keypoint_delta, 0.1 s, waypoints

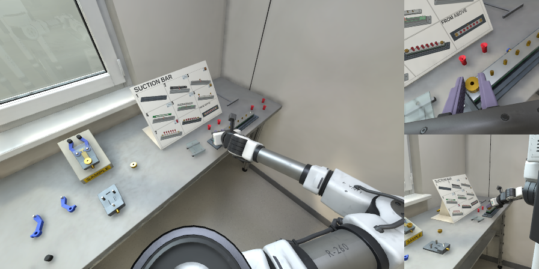R 81 530 531, -19 54 82, 97 0 23, 22. Base. Head -9 46. Camera 598, 0 72 70, 100 0 0

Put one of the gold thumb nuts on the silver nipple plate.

R500499501483502494517502502 B500500500 E504500
